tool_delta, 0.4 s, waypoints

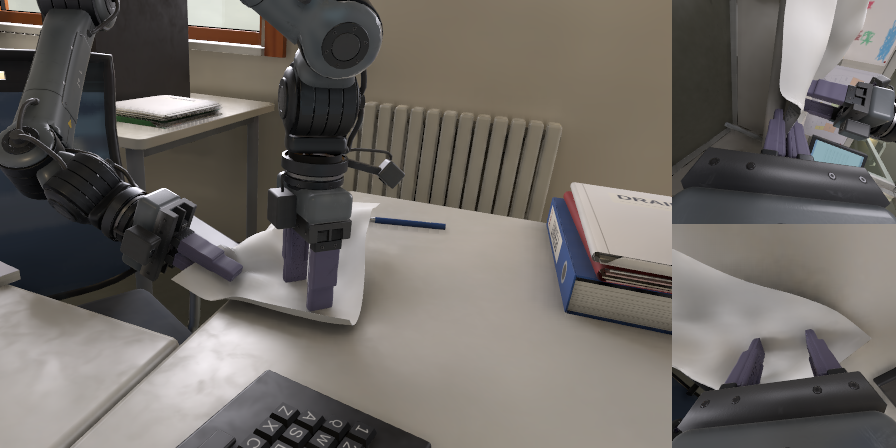R -13 277 518, -1 100 0, 46 0 -89, 59. L -109 281 536, 89 36 -28, 34 -93 -11, 6. Base. Camera 291, 3 36 93, 100 -7 0

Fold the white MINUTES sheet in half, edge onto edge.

R499496483499505500490 L500499499500500500498
